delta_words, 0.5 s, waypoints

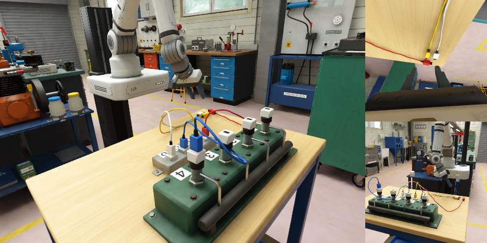R 52 239 869, 39 83 39, -83 13 54, 41. Base. Camera 357, -2 38 93, 100 5 0

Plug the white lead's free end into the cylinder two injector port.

R right 12 down 68 away 56 tipaway 11 cw 9 B500500500
